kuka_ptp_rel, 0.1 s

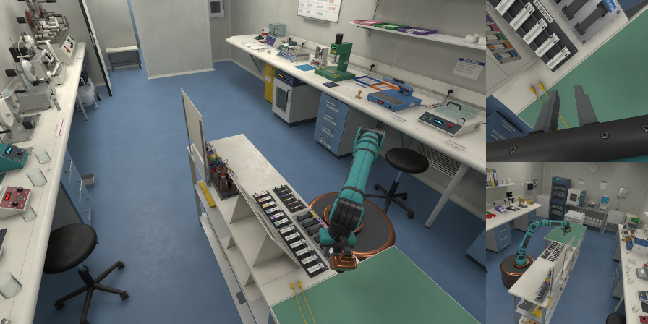R joints -41 15 77 -2 92 -26, 624 471 173, -2 -7 -100, -92 39 -1, 24. Camera 1104 882 981, -28 -76 -59, -94 35 -1

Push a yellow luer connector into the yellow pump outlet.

PTP_REL {A1 0.35, A2 1.94, A3 -1.09, A4 -1.75, A5 0.86, A6 -2.63}
